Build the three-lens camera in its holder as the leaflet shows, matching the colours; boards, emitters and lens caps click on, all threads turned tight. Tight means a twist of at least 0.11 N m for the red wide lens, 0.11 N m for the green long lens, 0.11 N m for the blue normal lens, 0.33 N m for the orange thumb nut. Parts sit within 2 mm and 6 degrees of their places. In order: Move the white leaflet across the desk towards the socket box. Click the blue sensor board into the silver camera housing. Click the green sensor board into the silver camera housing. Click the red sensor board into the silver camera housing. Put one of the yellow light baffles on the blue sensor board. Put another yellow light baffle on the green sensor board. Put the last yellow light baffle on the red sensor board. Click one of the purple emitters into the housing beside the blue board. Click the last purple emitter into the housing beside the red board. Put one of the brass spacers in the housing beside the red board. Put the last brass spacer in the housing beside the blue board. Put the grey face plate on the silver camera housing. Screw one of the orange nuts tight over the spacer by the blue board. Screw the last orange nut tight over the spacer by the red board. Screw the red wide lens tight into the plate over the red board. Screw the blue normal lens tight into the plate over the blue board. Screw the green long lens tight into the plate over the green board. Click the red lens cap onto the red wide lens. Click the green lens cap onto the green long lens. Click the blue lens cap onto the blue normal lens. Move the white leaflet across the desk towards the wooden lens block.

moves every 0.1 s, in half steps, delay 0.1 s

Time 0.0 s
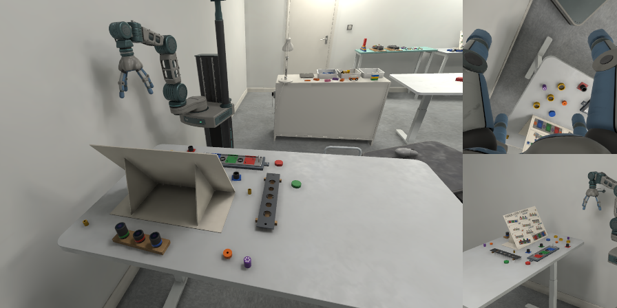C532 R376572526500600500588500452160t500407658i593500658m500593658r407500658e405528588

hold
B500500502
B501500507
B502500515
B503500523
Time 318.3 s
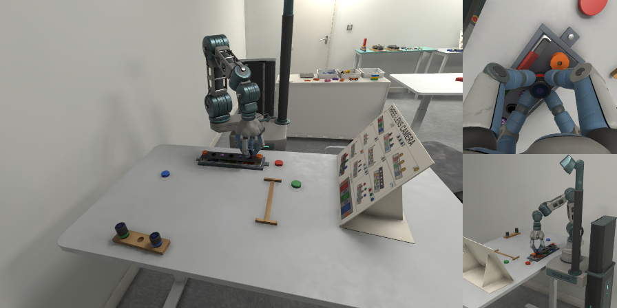C532 R511631457500600501457501410024t500478656i522500657m500522656r479500657e481529511

R501498498498610499500e507504509
R501498498500610500500
R500498500500612500500
R499498497498610499500
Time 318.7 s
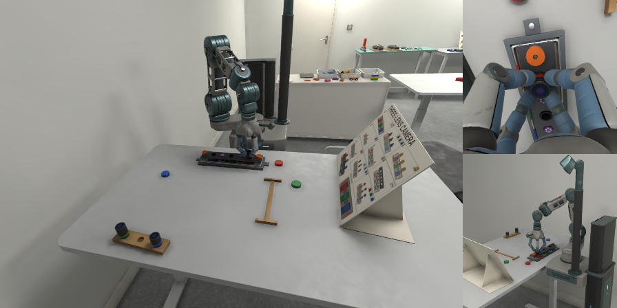C532 R511631458500600501405500470024t500479656i522500657m500522656r479500657e482530512

R500498500498610499500
R500498500500612500500
R499498497500604500500
R500498500500564500500
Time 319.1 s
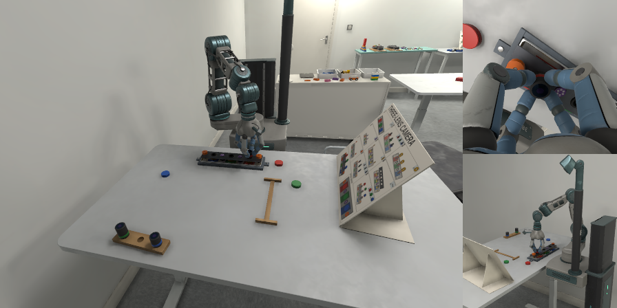C532 R511631457500600500413500550024t500479656i522500657m500522656r479500657e482530513

R500498500498524499500
Rt500506498i489501495m500489496r512501495
Rt500505498i491501496m500492497r509501496
Ri491501496r509501496
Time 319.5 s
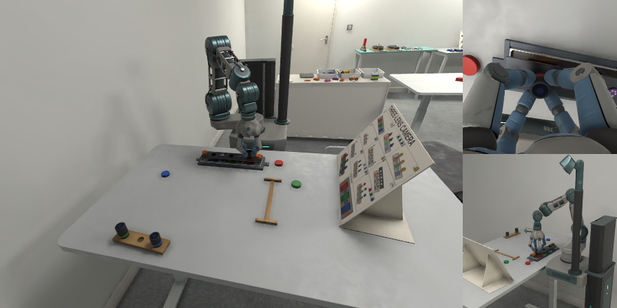C532 R511631457501600500431501573025t500478657i522500657m500522657r479500657e482530514

Ri491501496r510501496
R498498499500498500500t500503499i495500498m500496498r505500498
R498498499500494500500t500501500i499500500m500499500r501500500
R500498500500484500500t500498500i502500500m500502500r498500500
R500496500500468500500t500496500i504500500m500504500r496500500
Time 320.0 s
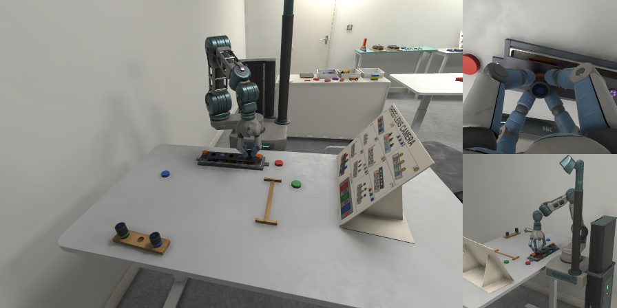C532 R511631457501600500430501571026t500478657i523500657m500523657r478500658e482530514

R500496500500442500500t500494500i506500500m500506500r494500500
R500498500500416500500e501502498
R500502500501400503500r496500500
R499500502499396502500
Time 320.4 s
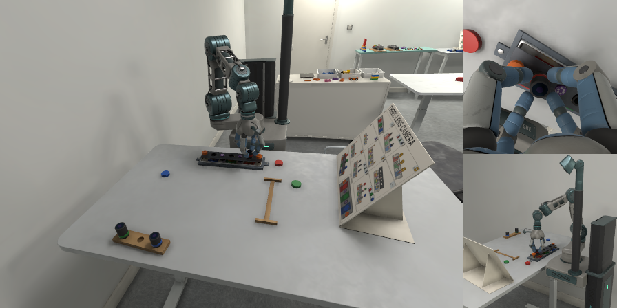C532 R511630457501600500404501529038t500472657i529500657m500529657r472500658e482530513

R498500499500396500500t500499500
R500500500500394500500
R500500500502394501500
R501500498500396500500
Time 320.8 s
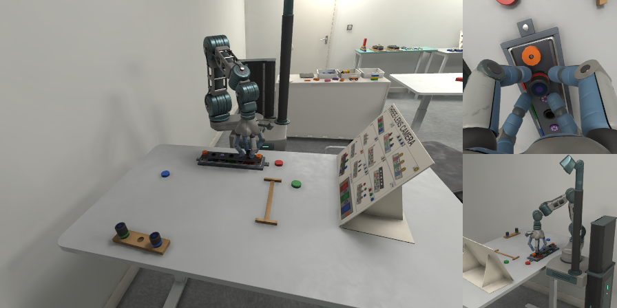C532 R511630457500600500408500461040t500471657i529500657m500530657r470500658e481529513

R500500500500396500500
R500500500500394500500
R500500500499394502500
R500500500499394502500
